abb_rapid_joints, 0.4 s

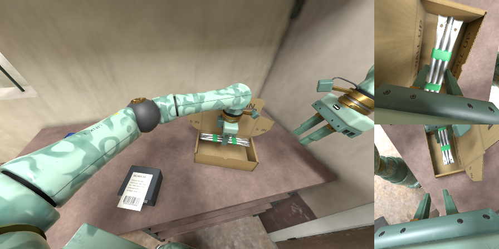R joints 95 55 -74 97 144 -112 -15, 486 -249 1092, -4 35 -94, 100 9 -1, 30. L joints 86 -1 -81 65 112 -113 16, 530 -39 966, 3 0 -100, -100 -8 -3, 38. Torso joints 337. Base. Head 15 43. Camera 147 21 1378, 70 20 -68, 27 -96 0
T_ROB_R: MoveAbsJ [94.7,55.5,-73.9,96.9,143.7,-112.5,-14.6], vmax, fine, tool0;
T_ROB_R: g_MoveTo 29.5;
T_ROB_L: MoveAbsJ [86.3,-0.7,-81.1,64.5,111.9,-113.0,15.8], vmax, fine, tool0;
T_ROB_L: g_MoveTo 37.6;
Set_torso [336.9];
Set_base [0.0,0.0,0.0];
Set_head [15.5,43.1];

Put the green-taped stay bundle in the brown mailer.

T_ROB_R: MoveAbsJ [94.6,55.5,-73.9,96.9,143.7,-112.5,-14.7], vmax, fine, tool0;
T_ROB_L: MoveAbsJ [86.4,-3.0,-80.9,61.6,111.4,-112.7,14.6], vmax, fine, tool0;
T_ROB_L: g_MoveTo 31.7;
Set_base [0.1,-0.1,0.0];
